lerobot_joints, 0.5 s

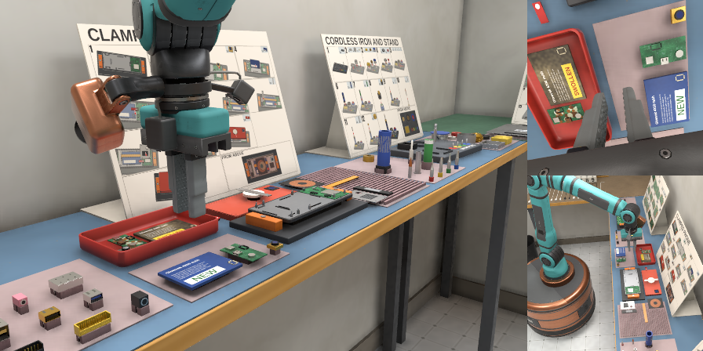R joints 37 3 107 -2 69 -115, 545 -374 66, 0 -3 -100, -98 20 -1, 19. Camera 179 99 248, 47 -85 -24, -88 -48 -1
{"j1.pos": 37.2, "j2.pos": 2.6, "j3.pos": 106.9, "j4.pos": -1.6, "j5.pos": 69.1, "j6.pos": -114.9, "grip.pos": 17}

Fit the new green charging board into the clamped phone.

{"j1.pos": 42.2, "j2.pos": -0.1, "j3.pos": 112.2, "j4.pos": -3.6, "j5.pos": 66.0, "j6.pos": -119.1, "grip.pos": 17}
